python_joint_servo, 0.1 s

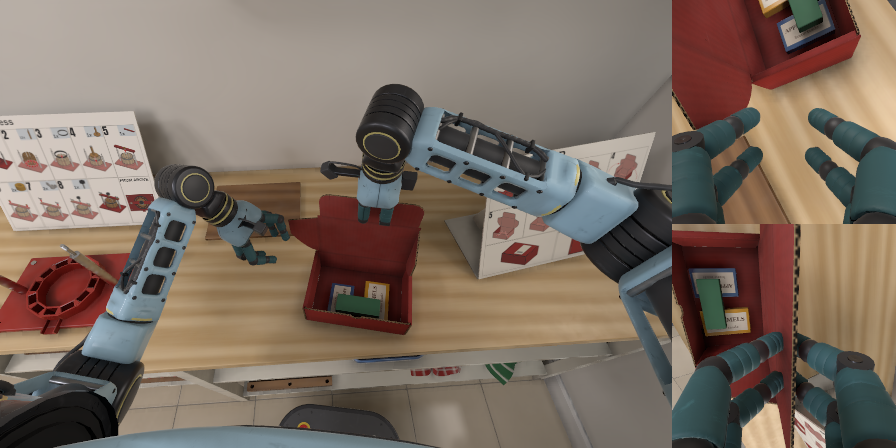R joints 75 21 -76 100 66 -98 77, 476 -28 259, 21 -1 -98, 98 -5 21, 0, tips 19 -6 130, 19 6 130, -19 6 131, -19 -6 130. L joints 9 21 -6 111 50 -102 -3, 445 177 152, 11 -45 -89, -89 36 -29, 37, tips 18 26 131, 19 -26 131, -19 -26 131, -19 26 131. Torso joints 797. Base. Head 6 54. Camera 127 8 688, 58 6 -81, 10 -99 0
right.servo_j([1.315, 0.371, -1.326, 1.748, 1.148, -1.715, 1.344])
right.gripper.move(0.000)
right.move_thumb(0.019, -0.006, 0.130)
right.move_index(0.019, 0.006, 0.130)
right.move_middle(-0.019, 0.006, 0.131)
right.move_ring(-0.019, -0.006, 0.130)
left.servo_j([0.166, 0.374, -0.102, 1.929, 0.865, -1.772, -0.057])
left.gripper.move(0.037)
left.move_thumb(0.018, 0.026, 0.131)
left.move_index(0.019, -0.026, 0.131)
left.move_middle(-0.019, -0.026, 0.131)
left.move_ring(-0.019, 0.026, 0.131)
torso.move(0.797)
base.move(0.000, 0.000, 0.000)
head.move(0.102, 0.940)

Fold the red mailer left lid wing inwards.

right.servo_j([1.315, 0.371, -1.326, 1.748, 1.147, -1.713, 1.346])
right.move_thumb(0.019, 0.018, 0.114)
right.move_index(0.019, -0.029, 0.102)
right.move_middle(-0.019, -0.032, 0.100)
right.move_ring(-0.019, 0.029, 0.103)
left.servo_j([0.120, 0.350, 0.000, 1.944, 0.884, -1.726, 0.084])
left.move_thumb(0.018, 0.027, 0.131)
left.move_index(0.019, -0.027, 0.131)
left.move_ring(-0.019, 0.027, 0.131)
